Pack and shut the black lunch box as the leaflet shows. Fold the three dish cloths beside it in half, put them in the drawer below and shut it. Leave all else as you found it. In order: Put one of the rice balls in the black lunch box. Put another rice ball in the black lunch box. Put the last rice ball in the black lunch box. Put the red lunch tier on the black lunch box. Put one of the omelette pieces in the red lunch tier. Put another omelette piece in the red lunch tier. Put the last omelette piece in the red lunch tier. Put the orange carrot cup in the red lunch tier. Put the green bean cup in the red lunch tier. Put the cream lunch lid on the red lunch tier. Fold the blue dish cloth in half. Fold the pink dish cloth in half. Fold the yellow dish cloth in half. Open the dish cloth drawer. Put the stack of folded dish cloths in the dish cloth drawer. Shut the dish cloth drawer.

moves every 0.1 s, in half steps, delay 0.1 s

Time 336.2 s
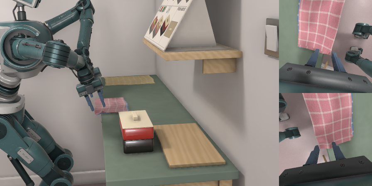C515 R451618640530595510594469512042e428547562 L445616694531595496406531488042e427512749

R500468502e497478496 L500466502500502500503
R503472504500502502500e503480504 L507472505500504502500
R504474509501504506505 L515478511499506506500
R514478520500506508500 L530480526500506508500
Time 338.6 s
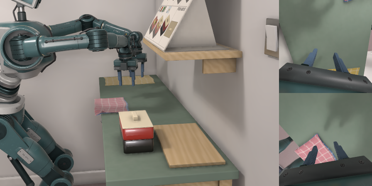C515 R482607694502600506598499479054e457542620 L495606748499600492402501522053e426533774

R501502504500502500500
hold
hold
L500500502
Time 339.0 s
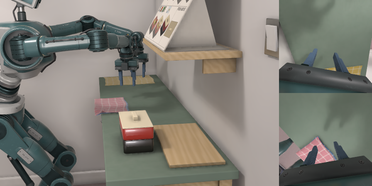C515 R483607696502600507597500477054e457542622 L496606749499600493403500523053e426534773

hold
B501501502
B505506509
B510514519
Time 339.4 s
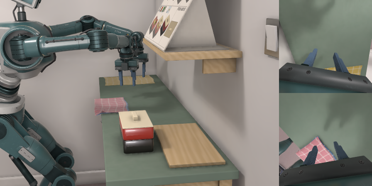C515 R483607696502600507597500477054e457542622 L496606750499600493403500523053e426534773

R501500504 B515521529
B518527538
B521531545
B523534548
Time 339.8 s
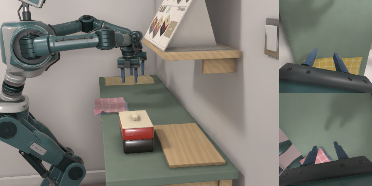C515 R485607715501600507599500485054e465542639 L494606769499600493401500515053e423534787

B524535550
B524536550
B523534547
B521530543
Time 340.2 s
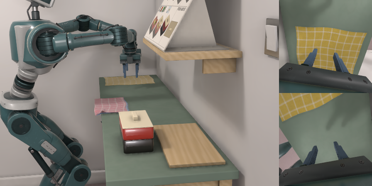C515 R485607750500600507600500500054e477542672 L486606805500600493400500500053e413534812

B517525536
B513519528
B509513518
B504505508
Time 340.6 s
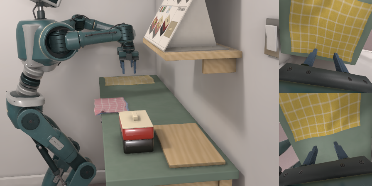C515 R481607776499600507599500511054e482542697 L476606831501600493401500489053e403534830

hold
hold
hold
hold
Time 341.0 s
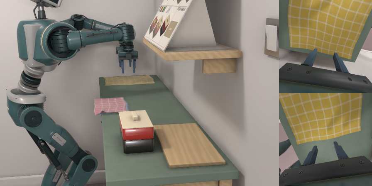C515 R481607779499600507599500512054e482542700 L475606833501600493401500488053e401534832

hold
hold
R501508504 L501508504
R502518508 L504516507
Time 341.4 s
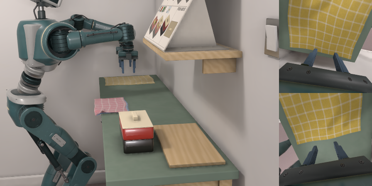C515 R481607779499600507599500512054e482542700 L475606833501600493401500488053e401534832

R504528509 L504528511
R505534513 L507532513
R505538513500502500500 L507536513500502500500
R505538513 L507536513
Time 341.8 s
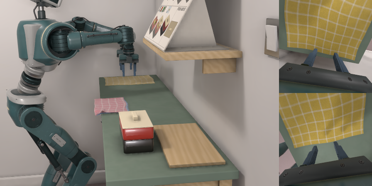C515 R482613781499600507599500512054e482545703 L476612836501600493401500488053e403538831

R504534509 L504534511
R502530508 L504528507
R501526504 L503524504
R502522502 L500522502
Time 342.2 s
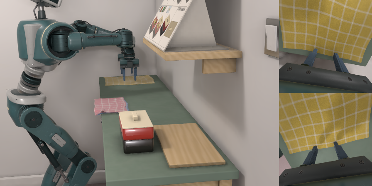C515 R482620783499600507599500511054e480550706 L477619838501600493401500489053e405543830

R502518502 L500518502
R500518502 L500516502
R500516500 L500514500
R500510500 L500510500
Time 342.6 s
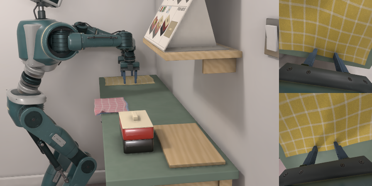C515 R483624784499600507599500511054e480552706 L477623838501600493401500489053e406546830

R500506500 L500506500
R500508500
L500506500
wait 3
R500508500500500500495 L500506500500500502496
hold
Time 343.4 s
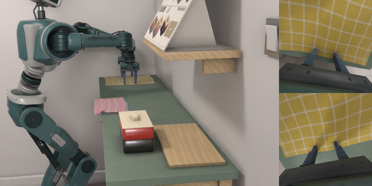C515 R483624784500600507599500512054e480552707 L477623838501600493401500489053e406547829

hold
hold
hold
R502508500500500502494 L500506500498500500493
hold
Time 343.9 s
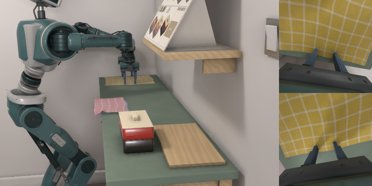C515 R482624784500600507599500512050e480552707 L477623838501600494401500489050e406547829

hold
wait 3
R500502500500500500500 L500502500
hold
hold
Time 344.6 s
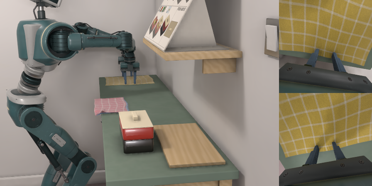C515 R483624784499600507599500512044e480552706 L477623838501600493401500489043e406547829

L500502500500500500503
hold
R500502502500500500497 L500502502500500500496
R502504502500500500496 L500504502
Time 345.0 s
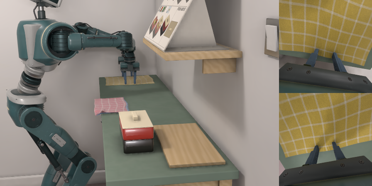C515 R483624784499600507599500512044e480552706 L477623838501600493401500489046e406547829

R500506500 L500506500
R500506500500500500503
hold
R500506500500500500497 L500506500500500500494
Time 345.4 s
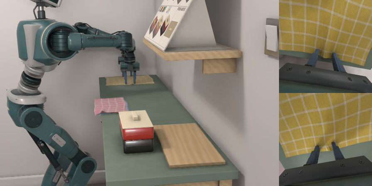C515 R483624784500600508599499512040e480552706 L477623838501600493401500489042e406547829

hold
hold
hold
R502506500500500502492 L500506500498500500494
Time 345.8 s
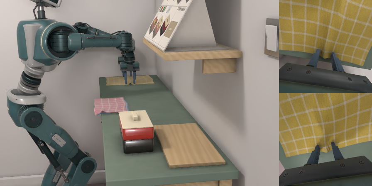C515 R483624784500600508599499512038e480552706 L477623838501600493401500489037e406547829

hold
hold
hold
R500506500498500500495 L500506500500500500494
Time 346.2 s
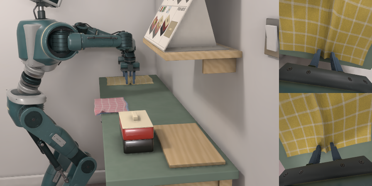C515 R483624784499600508599500512030e480553706 L477623838501600493401500489031e406547829

hold
hold
hold
R500506500500500500494 L500506500500500500494
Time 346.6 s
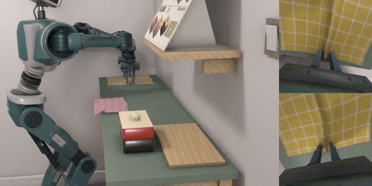C515 R483624784499600507599500512026e480553707 L477623838501600493401500489026e406547829

hold
hold
hold
R500506500500500500494 L500506500500500500494
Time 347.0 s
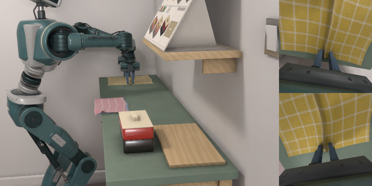C515 R483624784500600507599500512021e480553707 L477623838501600493401501489020e406547829

hold
hold
hold
R500506500500500502494 L502506500498500500495
hold
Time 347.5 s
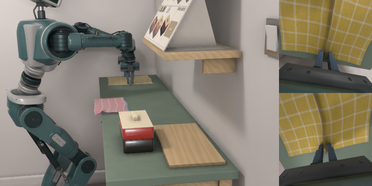C515 R483624784500600508599499512015e480552707 L477623838501600493401501489015e406547829

L500506500
hold
R500506500498500500497 L500506500500500500496
hold
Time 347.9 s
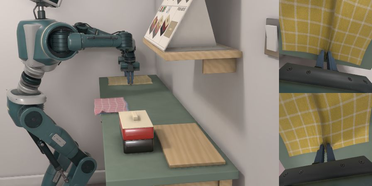C515 R483624784499600508599500512005e480553706 L478623838501600493401501489007e406547829

R500506500500500500504 L500506500500500502504
hold
R500506500500500500495 L498506500500500500495
hold
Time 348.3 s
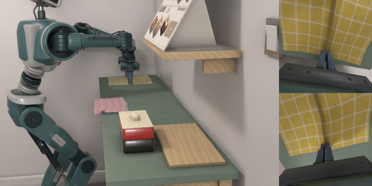C515 R483624784499600508599500512004e480553707 L478623838501600493401500489006e407547829

hold
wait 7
R500500500 L498500500
R500494500 L498494500
R500484500 L500482500
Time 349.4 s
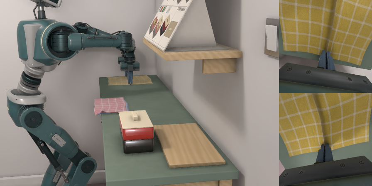C515 R483624784499600507599500512003e480552707 L478623838501600493401501488002e406547829

R500472500 L500472500
R500466498 L500466500
R500466498 L500466500
R502464500 L502464498
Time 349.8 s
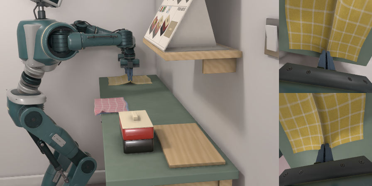C515 R483619784499600507599500512003e480550706 L477617838501600493401500488002e405544830

R502464500 L502466498
R500466498 L500464498
R500466498 L500466498
R500466498 L500464500
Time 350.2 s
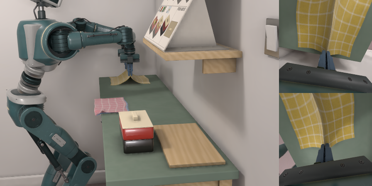C515 R483611783499600507599500512002e481546705 L477610838501600493401501488002e404540830

R500464500 L502466500
R500466498 L502466498
R502466498 L500466498
R502466498 L500466498
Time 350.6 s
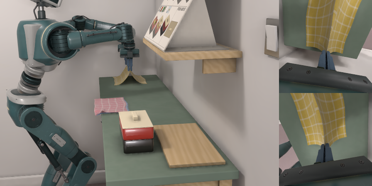C515 R483604783499600507599500512002e481542704 L478602838501600493401500489002e404536830

R501466496 L502466498
R501466496 L501464496
R501464496 L501464496
R501466496 L501466496
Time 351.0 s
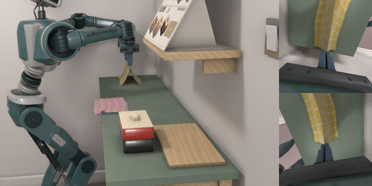C515 R483596782499600507599500512002e481539703 L478595837501600493401500489002e403533830

R501466496 L501466496
R501466494 L501466494
R501466494 L501464494
R501468494 L501468494
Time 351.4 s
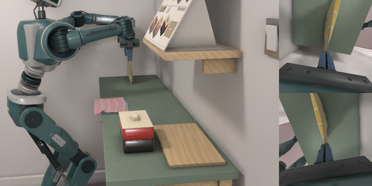C515 R483589781499600507599500512003e481535702 L478587836501600493401501489002e403529829

R501472496 L501472496
R501480496 L502478498
R502484498 L502484498
hold
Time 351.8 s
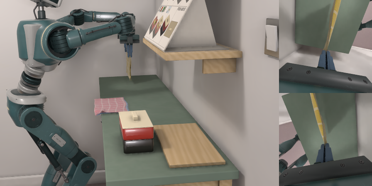C515 R484583780500600507599500512003e480532701 L478581835501600493401500489002e403527828

L500498500
hold
hold
hold
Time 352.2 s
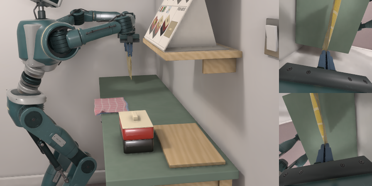C515 R484583780500600507599500512003e480532701 L478581835501600493401500489002e403526828

hold
hold
hold
hold
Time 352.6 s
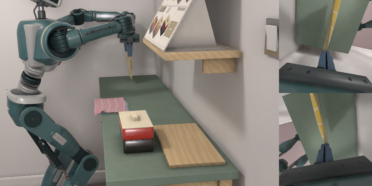C515 R484583780499600507599500512003e480532701 L478581835501600493401500489002e403526828

hold
B499498498
B495494491
R500498498 B490487481
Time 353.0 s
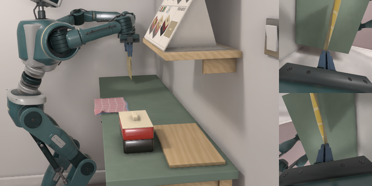C515 R484583780500600507599500511003e480532701 L479581834501600493401500489002e403526828

B484480471
B480475463
B476471456
B474468452
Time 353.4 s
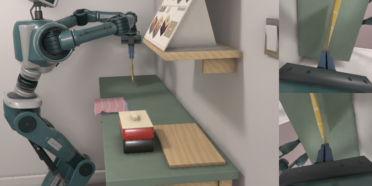C515 R487583758500600507600500502002e477532683 L487581812500600493400500498002e410526815

B472467450
R500500498 B473467450
B474469452
B477471457
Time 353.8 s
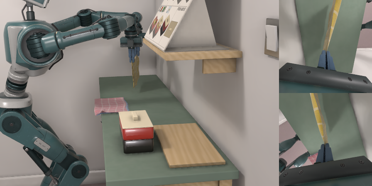C515 R488583722501600507599500487003e467532650 L496581776499600493401500513002e421526791

B480476463
B485481471
B490488481
B496494491
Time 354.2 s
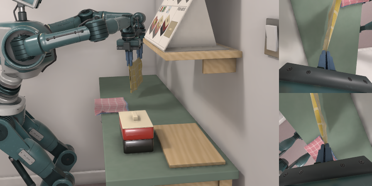C515 R486583697502600507597500477003e457532626 L499581750499600493403500523002e426526771

hold
hold
hold
hold
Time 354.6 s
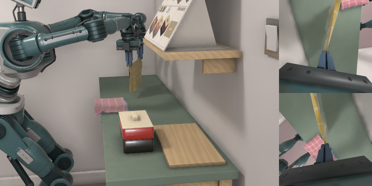C515 R486583696502600507597500477003e455532622 L499581749499600493403500524002e427526768

hold
hold
hold
hold
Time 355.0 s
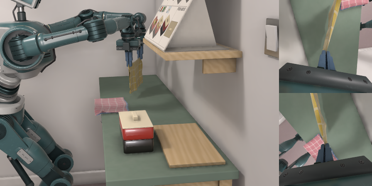C515 R486583696502600507597500477003e455532623 L499581749499600493403500524002e427526768

hold
hold
hold
hold
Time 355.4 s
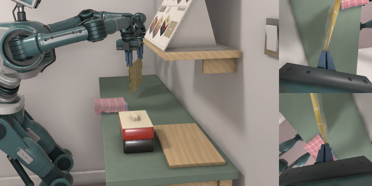C515 R486583696502600507597500477003e455532622 L499581749499600493403500524002e427526768

hold
R500498492500498500500 L499498494500498500500
R501496484 L495496485500496500500
R501492473500496500500 L491492475500496500500
R501492467500494500500 L490490469500494500500
R502490461500492502500 L488490464500492500500
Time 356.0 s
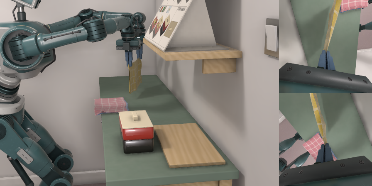C515 R486582692502600507598500478003e455532619 L498580746499600493402500522002e426525768

R503490456500490502500 L488492460500492500500
R505490454500490500500 L485492458500492500500
R503492454498492500500 L485490458500492500500
R503494454498492500500 L487492458500490500500
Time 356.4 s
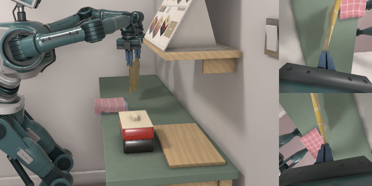C515 R486580684501600507599500485003e454531611 L496578737499600493401500516002e426523767

R503496454500492500500 L487496458500490500500
R503496454500492500500 L487498458500492500500
R503498454500490500500 L487498458500492500500
R503500454500490500500 L485500458500492500500
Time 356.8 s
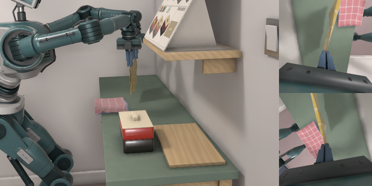C515 R487579674501600507600500491003e453532603 L493577728500600493400500509002e426520766

R503502454500492500500 L485502456500492500500
R503504454498492500500 L487504456500490500500
R503506456498490500500 L487506458500490502500e502490481
R503508456500490500500 L485508458498492500500e504488481
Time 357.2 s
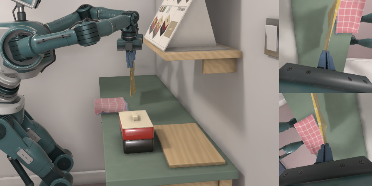C515 R488579664500600507600500497003e451533595 L490578719500600493400500503002e426519763

R503510456500492500500 L485508456500492500500e503492483
R503512456500492500500 L485510458500490500500e505496483
R503512456500490500500 L487512458500490500500
R504512458500492500500 L488512460500492500500
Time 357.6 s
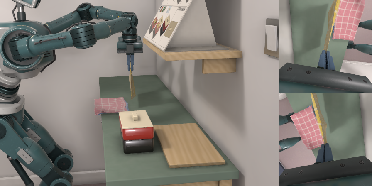C515 R488581655500600507600500504003e448535588 L487579710500600493400500496002e427517759

R504512460498492500500 L488512462500492500500
R503510467498494500500 L489512468500494500500
R503510473500494500500 L490510473500494500500
R500508480 L494508479
